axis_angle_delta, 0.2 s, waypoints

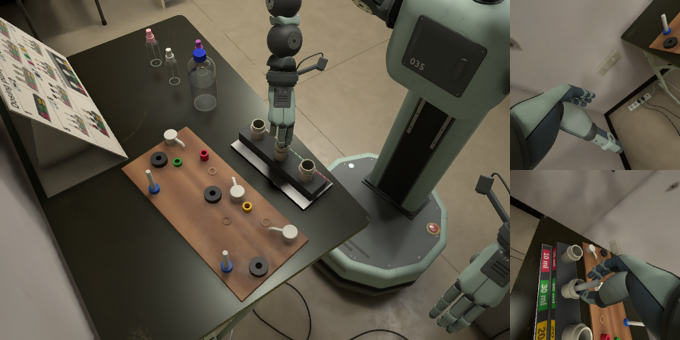R 400 -156 121, 1 -2 -100, 71 70 0, 22, tips 13 22 105, 19 57 105, 5 57 105, -8 34 55. L 487 281 216, 0 0 -100, -100 0 0, 81, tips 13 10 103, 18 -89 104, 3 -89 105, -11 -90 102. Base. Camera 845 209 827, -39 -40 -83, -73 69 1

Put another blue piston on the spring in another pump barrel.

right position: 0.1 0.1 2.6; rotation: 0.74 -0.47 -0.48 0.1; gripper: 2.2; thumb: 0.0 -0.1 0.0; index: 0.0 0.0 0.0; middle: 0.0 0.0 0.0; ring: 0.0 0.0 0.0
left position: 0.0 0.0 0.0; rotation: 0.05 -1.00 0.00 0.1
base: 0.0 0.0 0.0
